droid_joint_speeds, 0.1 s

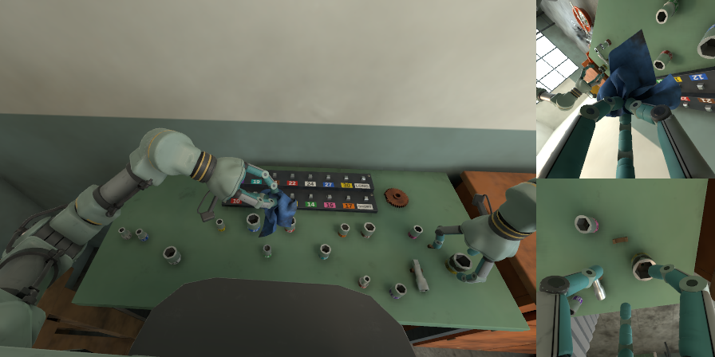R joints 87 80 -112 116 -126 80 -34, 352 -437 76, 1 0 -100, -64 -77 0, 73, tips 0 -45 146, 39 22 146, -39 22 147. L joints 41 37 -43 118 -116 80 116, 417 17 191, 1 -82 -58, 19 57 -80, 4, tips 0 7 147, 9 -6 148, -10 -6 148. Torso joints 475. Base. Camera 101 3 645, 63 4 -77, 6 -100 0

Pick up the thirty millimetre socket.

[-0.07, 0.04, 0.01, -0.16, 0.07, -0.09, -0.16, 0.48, 0.000, 0.000, 0.000, 0.000, 0.000, 0.000, 0.000, 0.000, 0.000, 0.00, 0.00, 0.00, -0.01, 0.01, 0.00, -0.01, 1.00, 0.000, 0.000, 0.000, 0.000, 0.000, 0.000, 0.000, 0.000, 0.000, 0.000, 0.000, 0.000, 0.00]
